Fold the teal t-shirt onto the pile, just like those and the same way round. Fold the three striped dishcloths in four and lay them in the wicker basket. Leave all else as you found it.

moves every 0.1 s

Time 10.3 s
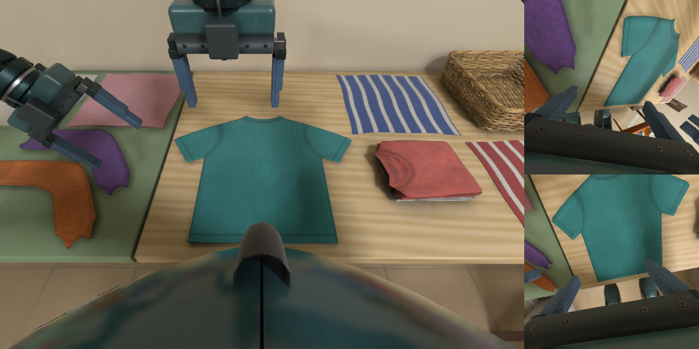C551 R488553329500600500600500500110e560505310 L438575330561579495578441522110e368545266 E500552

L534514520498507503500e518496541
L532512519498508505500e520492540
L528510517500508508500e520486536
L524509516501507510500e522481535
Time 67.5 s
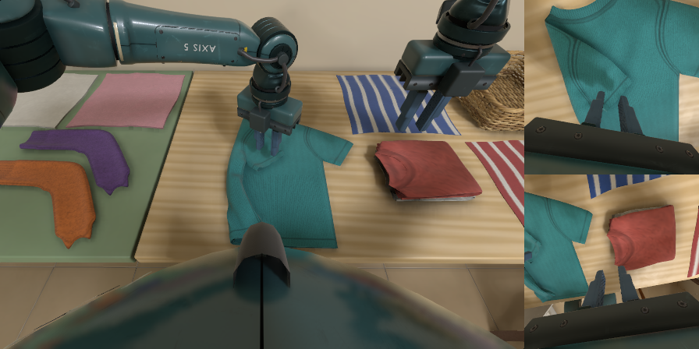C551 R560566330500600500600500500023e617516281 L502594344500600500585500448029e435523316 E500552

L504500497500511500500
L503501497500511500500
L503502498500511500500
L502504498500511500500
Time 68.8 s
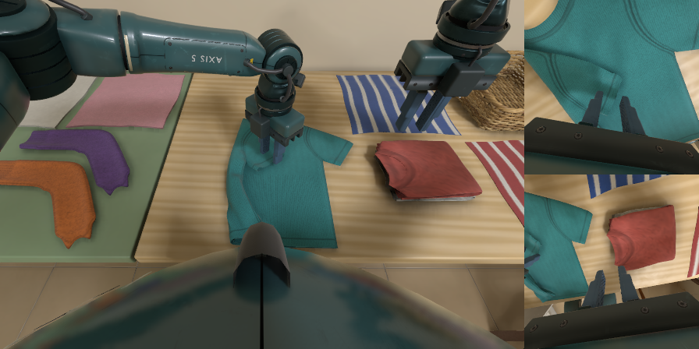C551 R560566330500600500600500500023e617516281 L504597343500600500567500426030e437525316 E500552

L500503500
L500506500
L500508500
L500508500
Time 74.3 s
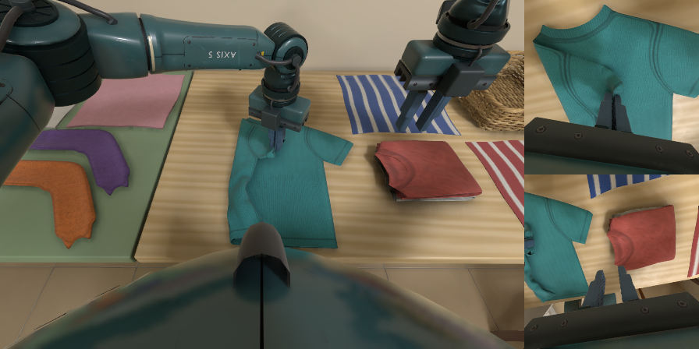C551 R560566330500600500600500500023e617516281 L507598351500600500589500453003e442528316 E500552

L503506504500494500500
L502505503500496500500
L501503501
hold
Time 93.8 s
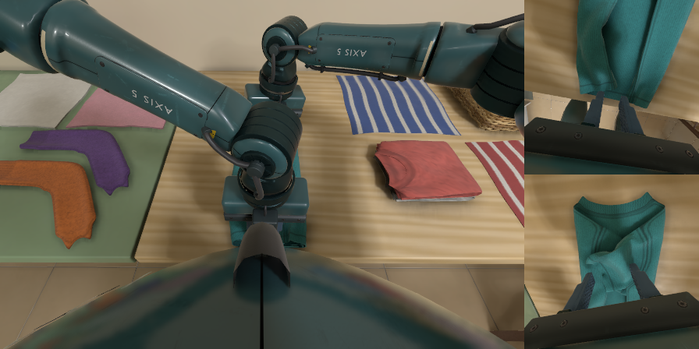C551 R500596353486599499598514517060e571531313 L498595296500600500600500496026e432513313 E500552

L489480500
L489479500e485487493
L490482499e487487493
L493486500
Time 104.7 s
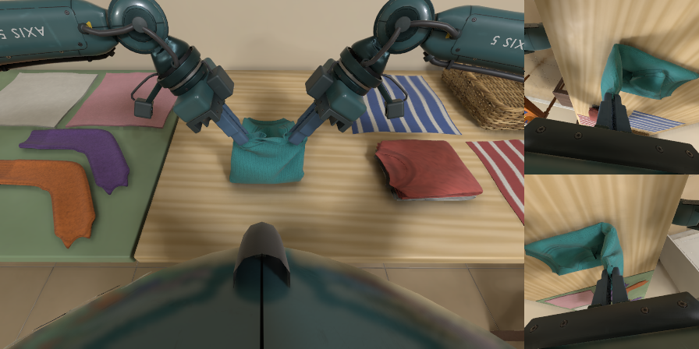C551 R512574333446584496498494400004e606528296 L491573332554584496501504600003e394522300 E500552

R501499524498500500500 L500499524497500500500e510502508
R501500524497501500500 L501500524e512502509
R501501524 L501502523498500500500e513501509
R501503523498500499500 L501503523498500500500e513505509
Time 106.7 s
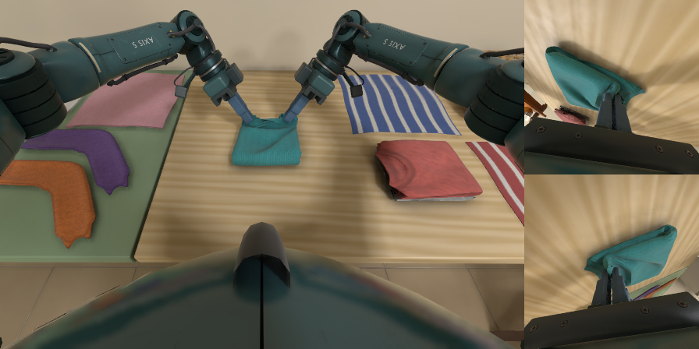C551 R513594370446582482496476403004e575541312 L492594370555582482502520598003e425539315 E500552

R501509503499500499500 L500509502499500500500
R500506502499500499500 L500506501
L500503501
hold
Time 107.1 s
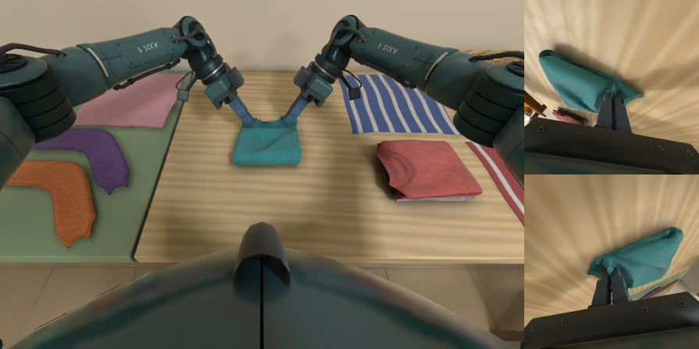C551 R513596371446582481496475403004e572542313 L493596370555582482502520598003e427540315 E500552

R501501500
hold
R500500500500500500510 L500501500500501500510
R500500502504500501508 L500501502503501500509
R500499504507500501514 L500501504507501500515
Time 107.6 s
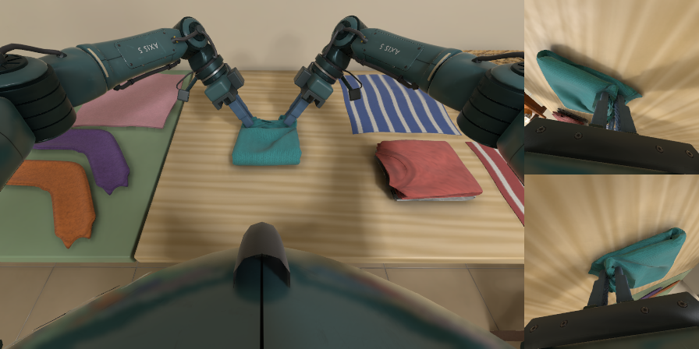C551 R513597372446582484496479402013e573542312 L493596371555582484503517598013e427541315 E500552

R500499504509500501500 L499499505509501501500
R500499505510500500510 L500499505510500501511
R501500505510500500500 L500500505510500500500
R500500505509500500500 L500500505509500500500
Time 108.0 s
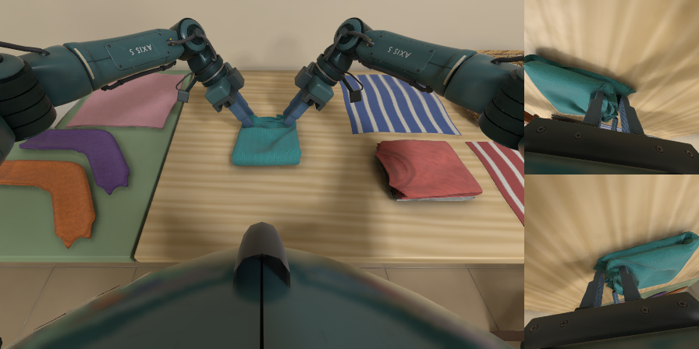C551 R513596374446584496496493400028e579542311 L492596373554584495504503600028e422539314 E500552

R500500507508500500500 L500500507508500500500
R500501508507499501500 L501500509507500500500
R500501509506500501500 L500501510506500500500
R500501510505500500500 L500501510505500500500
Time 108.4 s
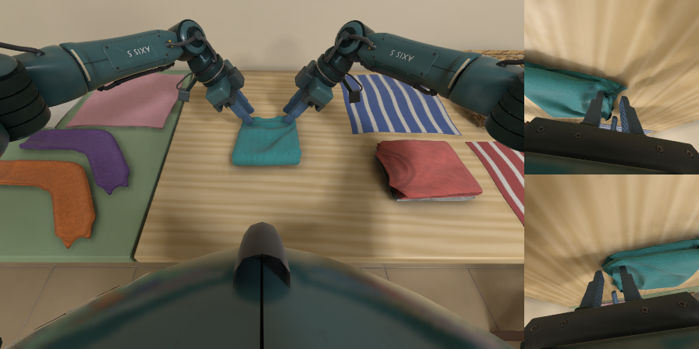C551 R513597377445583504497503400028e581542310 L493596377554584504504494600028e421539314 E500552

R500500510504500500500 L500501509504500500500
R499500509503500500500 L500500509503500500500
R500499508503500500500 L500499508503500500500
R500496508 L500496508
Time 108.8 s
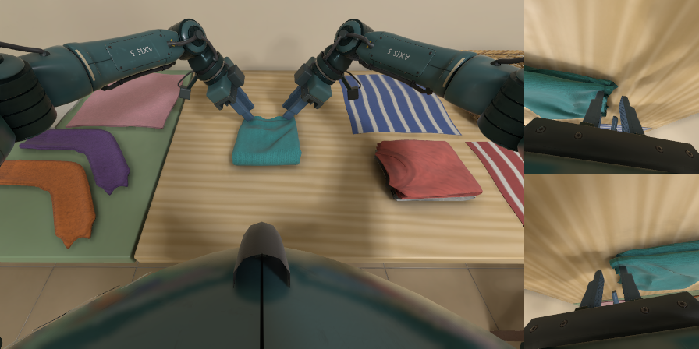C551 R513596381445583508497507400028e579542311 L493596380554584507504489599028e422539314 E500552

R500491507 L500491507
R499487505501500500500 L500487505501500500500
R500483502 L500484502
R500481500 L500481500
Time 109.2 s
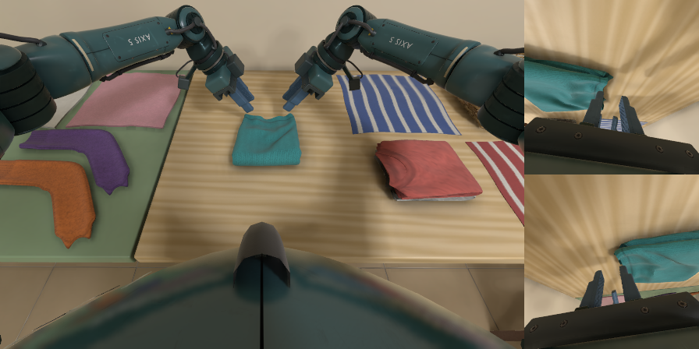C551 R513590383445583509497508400028e578540311 L493590382554584508504488599028e423537314 E500552

R501480497 L500480497
R500481495 L500480495e493486499
R500487496 L499488496e495490499
hold
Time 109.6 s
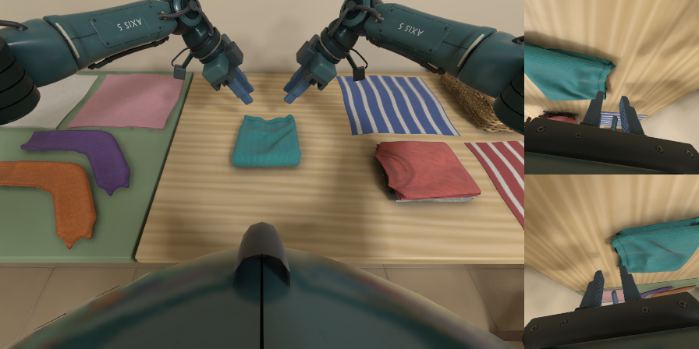C551 R513585381445583509497508400028e580537311 L492584381554584508504488599028e421533314 E500552

hold
hold
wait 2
L499500500 B500499500
L498500500 B500497500
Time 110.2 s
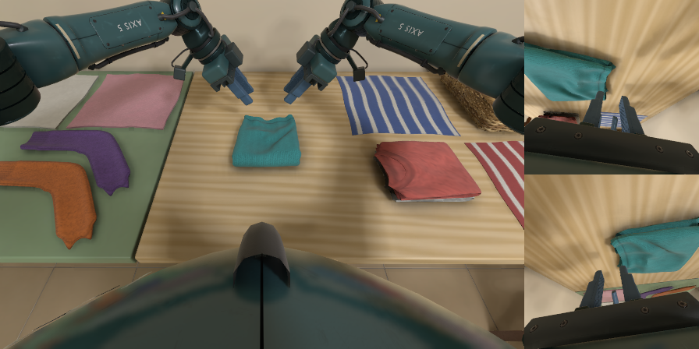C551 R513585381445583509497508400028e581537311 L492585380554584508504488599028e421533314 E500552

L496499500 B500496500
L496500500 B500496500
L494500500 B500495500
L493500499 B500494500
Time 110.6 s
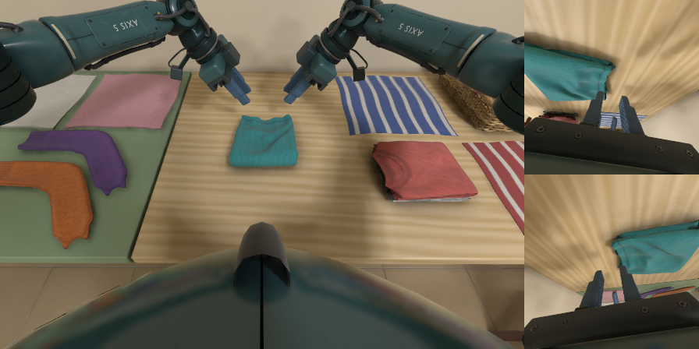C551 R513585381445583509497508400028e581537311 L491585380554584508504488599028e420533314 E500552

L493500499 B500492500
L493500500 B501492501
L491500500 B501491501
L490500500 B500490500
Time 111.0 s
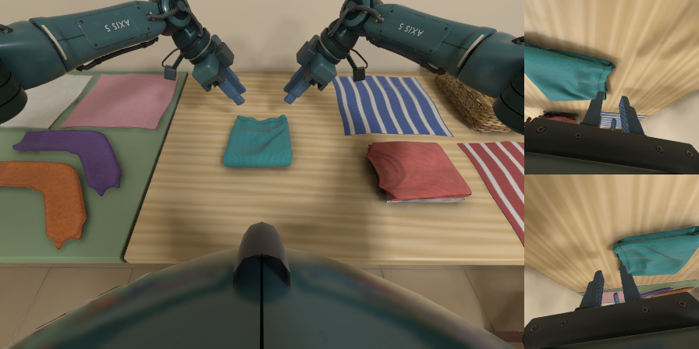C551 R513585381445583509497508400028e580537311 L487584380554584508504488599028e417533313 E500552

L489500500 B500489500
L489500499 B500489500
L488500500 B500488500
L488500500 B500487500
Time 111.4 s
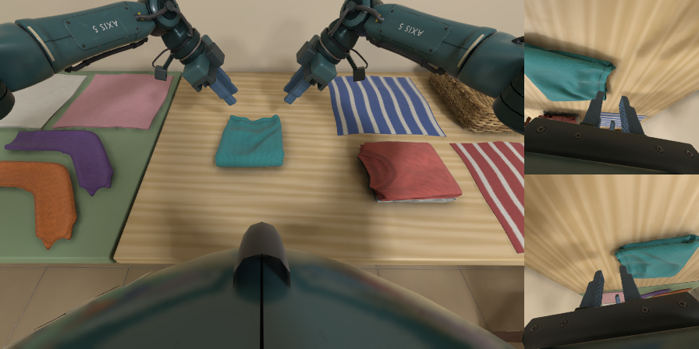C551 R513585381445583509497508400028e581537311 L482585380554584508504488599028e414533312 E500552

L487500499 B501486501
L486500499 B501486501
L485500500 B500485501
L485500500 B500484500
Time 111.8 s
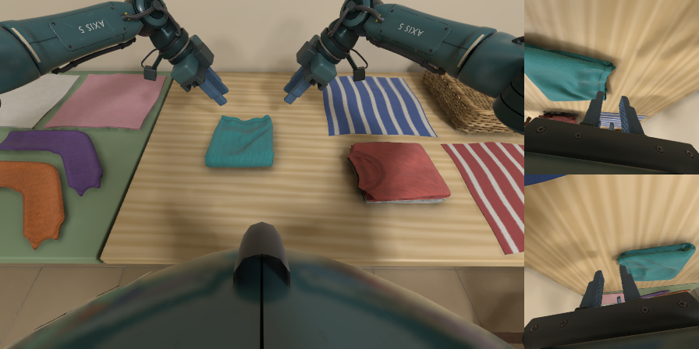C551 R513585381445583509497508400028e581537311 L476585380554584508504488599028e410533310 E500552

L485500499 B500484500
L484500500 B501484500
L483500500 B501484501
L484500500 B501483501
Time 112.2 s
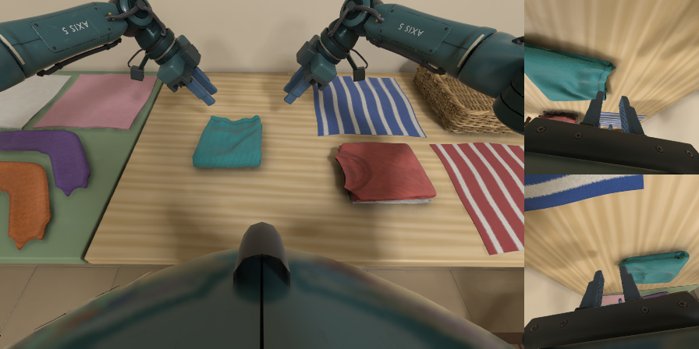C551 R513585381445583509497508400028e581537311 L470584380554584508504488599028e407534309 E500552

L483500499 B500483501
L482500499 B500482500
L482500499 B500482500
L483500500 B501482500
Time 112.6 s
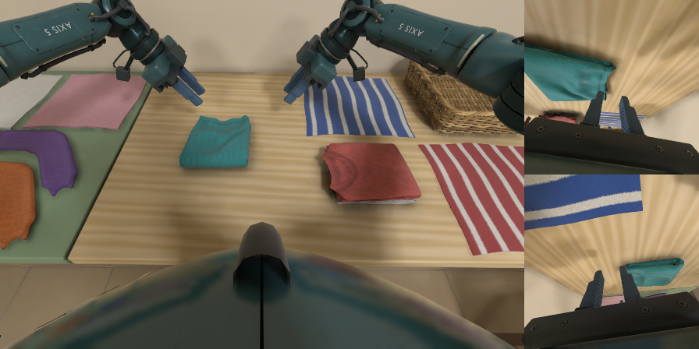C551 R513585381445583509497508400028e580537311 L462584380554584508504488599028e403534307 E500552

L483500500 B501483501
L482500500 B501483501
L483500499 B500482501
L483500499 B500482500
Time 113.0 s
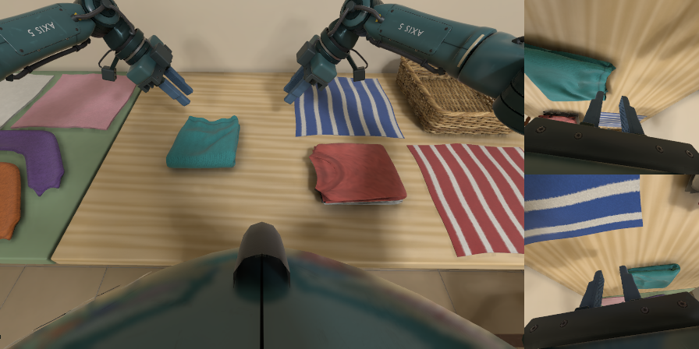C551 R513585381445583509497508400028e581537311 L455584380554584508504488599028e400534305 E500552

L483500500 B500483500
L483500500500501499500 B501483500
L483500499 B501483501
L485500499 B500483501
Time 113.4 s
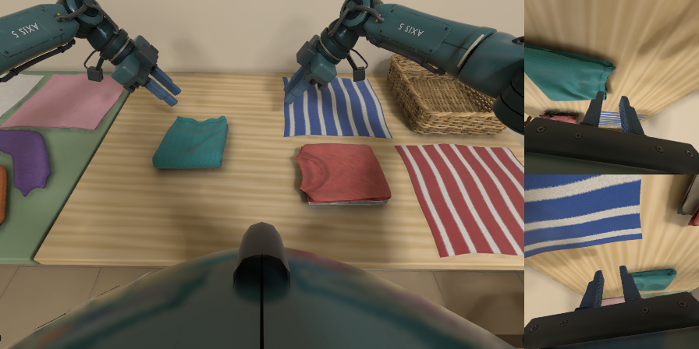C551 R513585381445583509497508400028e580537311 L448584380555583508504488599028e397535303 E500552

L485500499 B500484501
L485500500 B500485500
L485500500 B501485500
L486500500 B501486500
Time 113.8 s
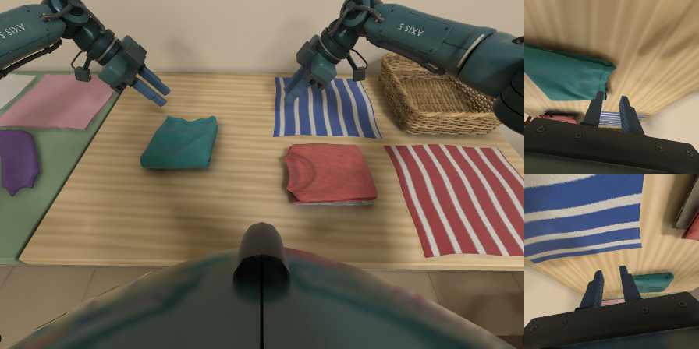C551 R513585381445583509497508400028e580537311 L441584380555583508504488599028e395535302 E500552

L486500500 B500486501
L487500500 B500487501
L488500499 B500487500
L489500499 B501488500
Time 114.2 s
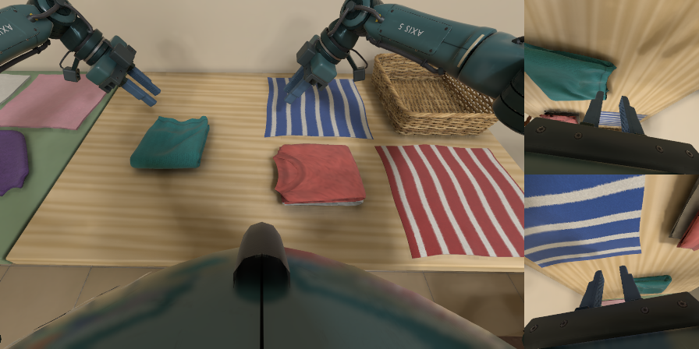C551 R513585381445583509497508400028e580537311 L436584380555583508504487599028e394535301 E500552

L489501500 B500489500
L490500500 B500490500
L491500500 B500491500
L492500500 B501492501
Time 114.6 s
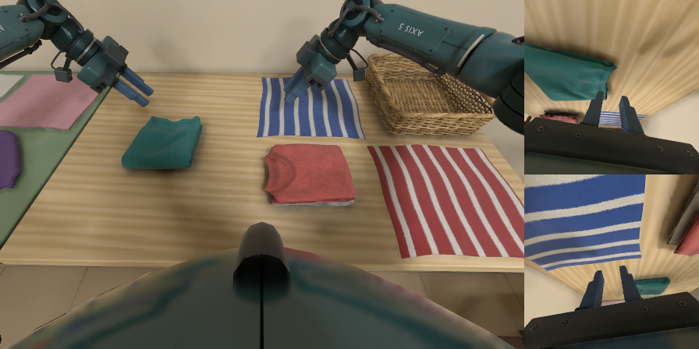C551 R513585381445583509497508400028e580537311 L431584380554583508504487599028e394536301 E500552

L493500500499500500500 B500492501
L493500499 B500493500
L495499500 B500494500
L495500500 B500496500
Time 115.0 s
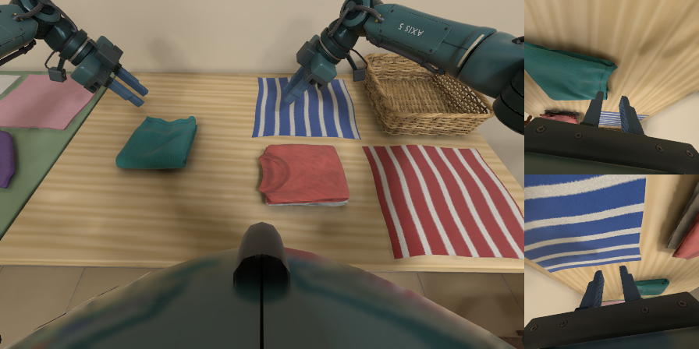C551 R513585381445583509497508400028e580537311 L428584380554584508504488599028e393536301 E500552

L497501500 B500496500
L498500499
L498500500 B500498500
hold
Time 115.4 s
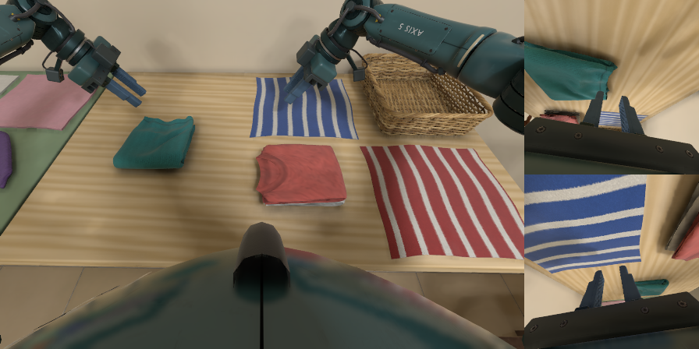C551 R513585381445583509497508400028e580537311 L427584380554584508504488599028e393536301 E500552

hold
hold
hold
R505497495500500499500 L501500500499500502500
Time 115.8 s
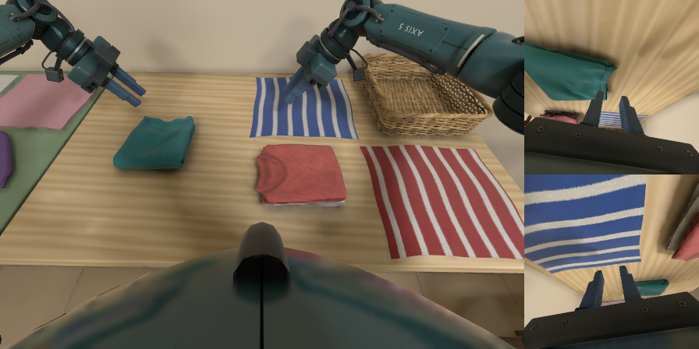C551 R513585381445583509497508400028e580537311 L427585380554584507504488599028e394536301 E500552

R510494490 L503500499498500504504
R517489484500500498500 L505500499498500507500
R523486479499500497500 L505501498497500509503
R529483474499500496500 L506502498496500510500
